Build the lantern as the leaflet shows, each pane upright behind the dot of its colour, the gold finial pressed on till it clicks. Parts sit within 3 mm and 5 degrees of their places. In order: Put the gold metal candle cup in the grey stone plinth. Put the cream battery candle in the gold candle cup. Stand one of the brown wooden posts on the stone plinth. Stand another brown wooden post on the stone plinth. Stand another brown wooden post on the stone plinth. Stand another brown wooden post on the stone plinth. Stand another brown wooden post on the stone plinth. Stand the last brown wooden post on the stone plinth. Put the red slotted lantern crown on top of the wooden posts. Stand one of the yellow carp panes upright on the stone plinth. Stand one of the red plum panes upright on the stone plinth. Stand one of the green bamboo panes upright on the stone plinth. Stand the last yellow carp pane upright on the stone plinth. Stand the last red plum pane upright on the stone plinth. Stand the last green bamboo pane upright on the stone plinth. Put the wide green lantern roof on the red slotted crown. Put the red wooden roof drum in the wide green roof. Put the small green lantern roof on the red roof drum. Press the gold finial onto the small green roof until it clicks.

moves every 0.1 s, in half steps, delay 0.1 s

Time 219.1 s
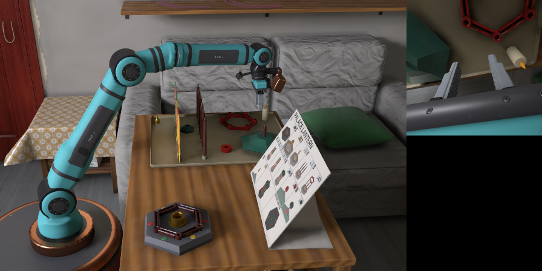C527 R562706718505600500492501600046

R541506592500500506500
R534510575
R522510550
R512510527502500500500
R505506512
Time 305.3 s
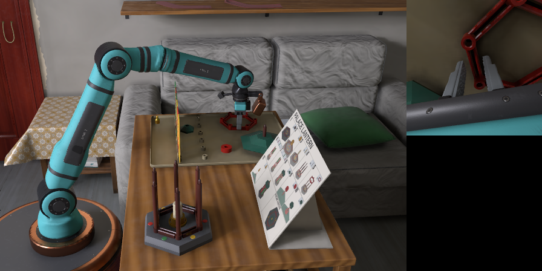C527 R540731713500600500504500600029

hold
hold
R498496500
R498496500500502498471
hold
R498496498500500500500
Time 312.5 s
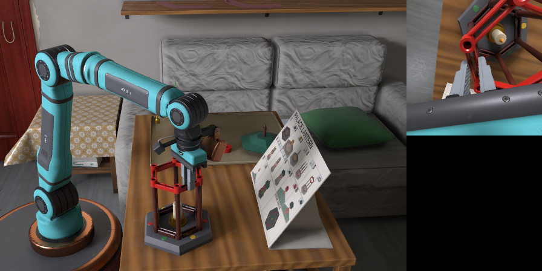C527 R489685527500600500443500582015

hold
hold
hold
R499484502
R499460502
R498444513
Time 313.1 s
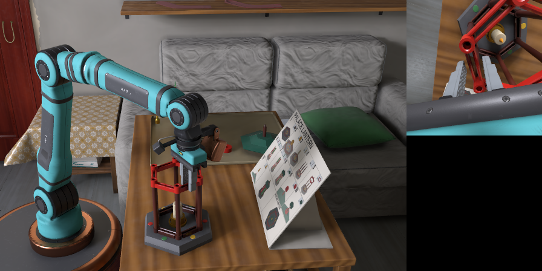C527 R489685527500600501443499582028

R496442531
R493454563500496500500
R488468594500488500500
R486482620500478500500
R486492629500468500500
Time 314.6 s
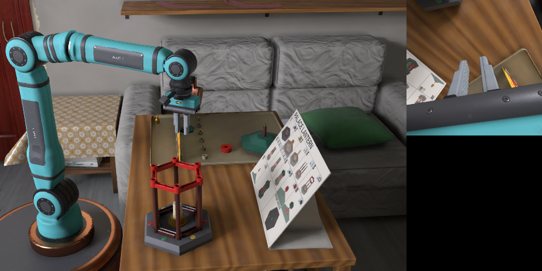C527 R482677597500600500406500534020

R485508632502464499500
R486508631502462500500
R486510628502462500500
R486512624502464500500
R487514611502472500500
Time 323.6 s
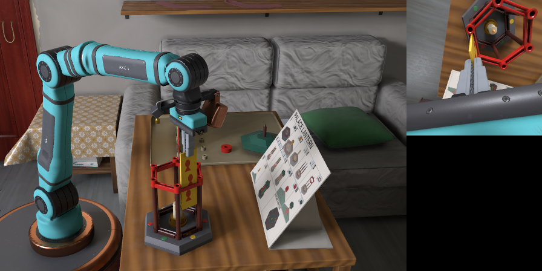C527 R489662527500600500443500582003

R501580503
R498560503
R498542503
R498530503
R499516502
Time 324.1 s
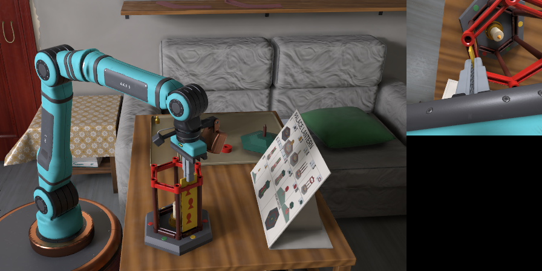C527 R489680527501600500443500582003

hold
hold
hold
R499498502500500500514
hold
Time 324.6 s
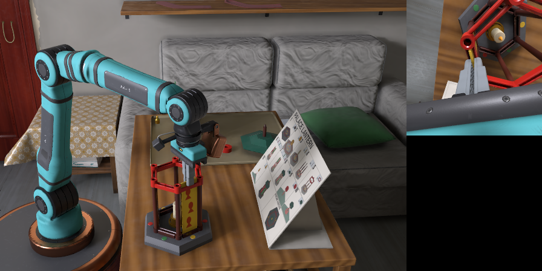C527 R489683527501600500443500582003

hold
hold
R498494503
R497474508
R497456518
R495448545
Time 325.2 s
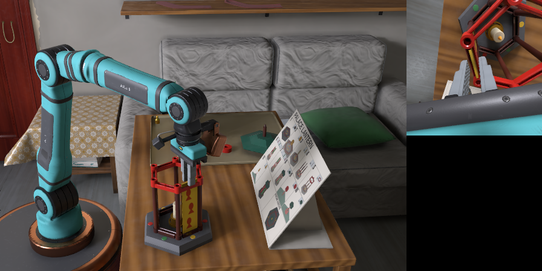C527 R489681528501600500443500582017

R491458576500496500500
R486472607500486500500
R487486623500476500500
R486496629500470500500
R486502631500468500503
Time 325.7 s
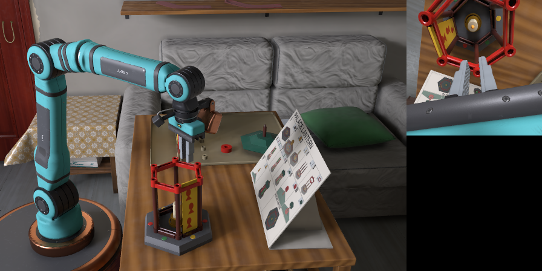C527 R487674548500600500435500576017

R484506631500468500500
R484506632501468499500
R486506631503468500500
R488506631503468500500
R486506631501468502500
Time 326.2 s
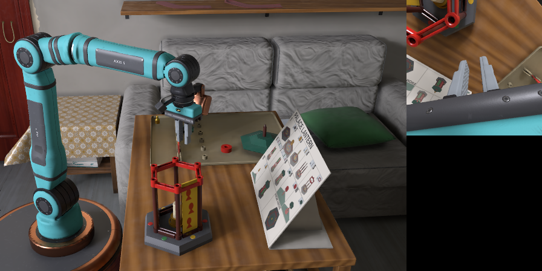C527 R484675578500600500418500557020

R485506631500468500500
R486504631502468499500
R486506631502468499500
R486508631503468501500
R486506630502468499500
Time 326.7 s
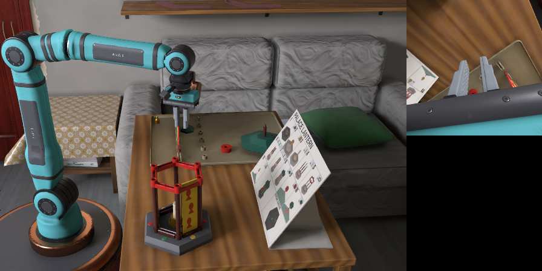C527 R481677609500600499406500534020

R485506629502468499500
R486506630502468499500
R485508632502468502500
R487508630502468500500
R486508626502468500500
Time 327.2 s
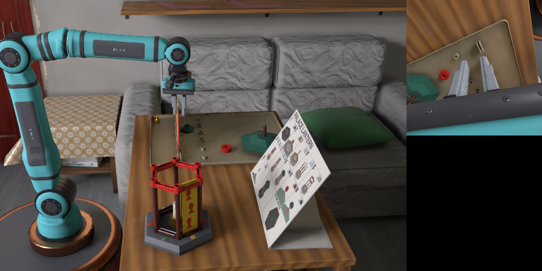C527 R478679639500600499400500508020

R487512619502470500500
R488514600502480500500
R493518578
R494516550
R498514526
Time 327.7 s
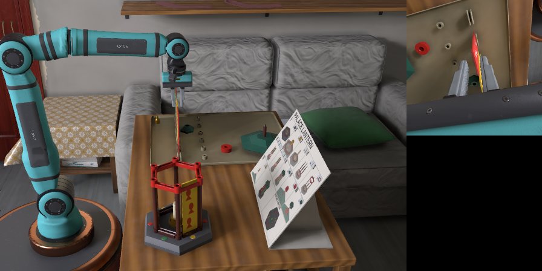C527 R476683663500600499400500492020

R497506510
hold
hold
hold
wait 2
R498498498
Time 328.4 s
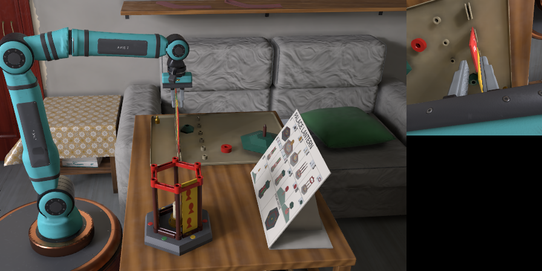C527 R475684665500600500400500492020

R498498496
hold
hold
hold
R498512500
R498526500
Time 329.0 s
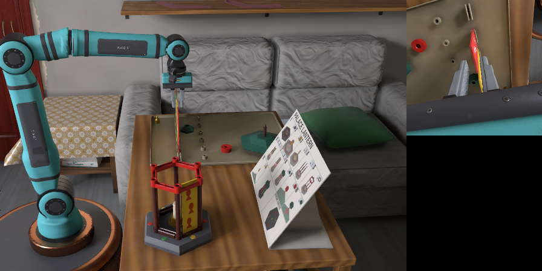C527 R475684664500600500400500492020

R498530500
R498522500
hold
hold
hold
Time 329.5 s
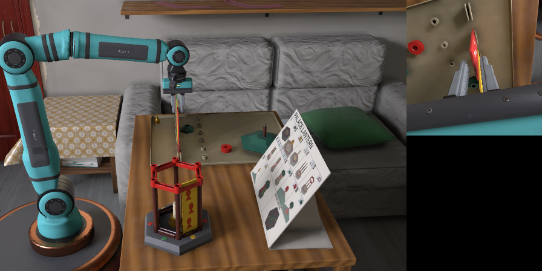C527 R476690664500600500400500492020

R498498498500500500480
hold
hold
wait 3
R498474500
R496452498
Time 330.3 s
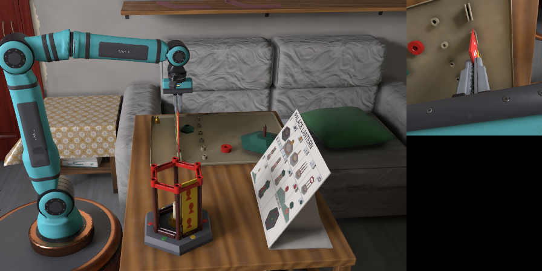C527 R476690664500600500400500492003

R495438488
R495442469
R493442439
R489442411
R485440392
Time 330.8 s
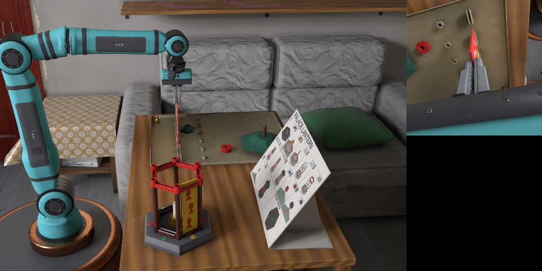C527 R475678659500600500400500492003

R486442384
R486444382
R486446382
R486448382
R484446382
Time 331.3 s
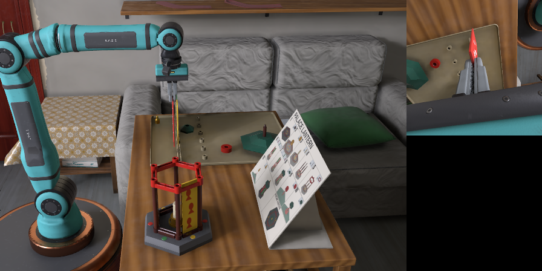C527 R472665633500600501400500492003

R486446382
R486446382
R486448380
R484448380
R484446382
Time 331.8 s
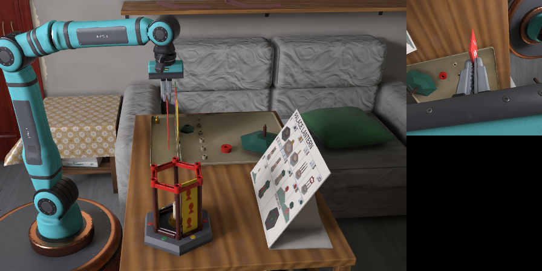C527 R469653606500600501400500492003

R486446382
R486446382
R486446382
R486448382
R486448382
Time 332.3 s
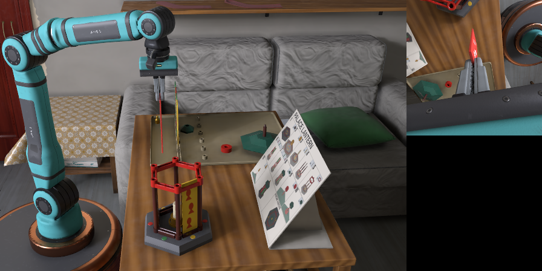C527 R466641578500600501400501492003

R486450380
R486454380
R486470384
R487488393
R489512419
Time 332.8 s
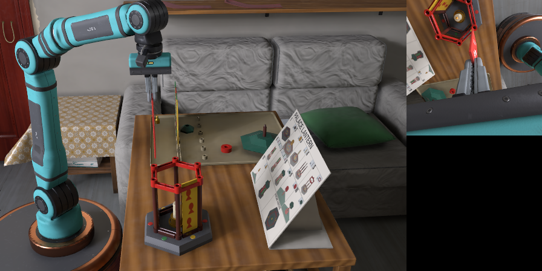C527 R463630551500600501400501492003

R492528447
R496532476
R497522492
hold
R498502502
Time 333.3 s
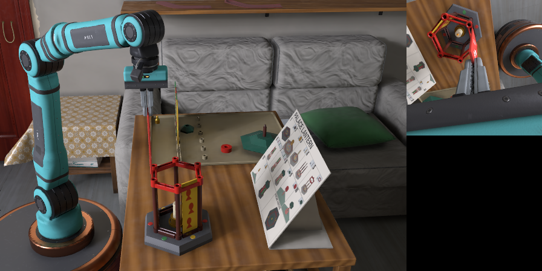C527 R462635539500600500400500492003

hold
hold
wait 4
R498496506
hold
hold
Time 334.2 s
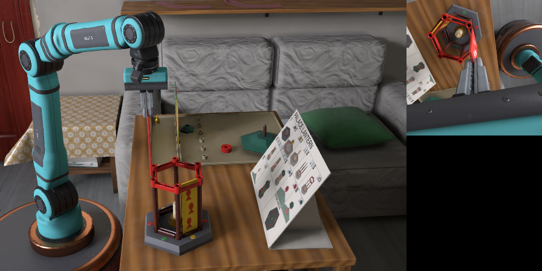C527 R462636539500600500400500492003

hold
R500498502
hold
R500502504
R498508504
R502512504
R510508503
